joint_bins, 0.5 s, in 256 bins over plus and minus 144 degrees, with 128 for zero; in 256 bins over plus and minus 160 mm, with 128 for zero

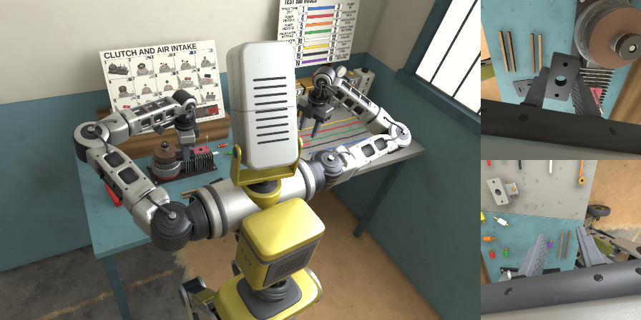R joints 99 90 -70 124 -73 114 -68, 285 -375 978, 0 0 -100, -96 -26 0, 42. L joints 102 23 -93 100 -78 89 -25, 409 42 909, -1 0 -100, 98 -21 -1, 33. Torso joints 304. Base. Camera -381 362 1696, 60 -42 -68, -49 -87 10

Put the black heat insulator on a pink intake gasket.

128 128 128 128 128 128 128 98 128 110 129 101 129 131 126 0 128 128 128 128
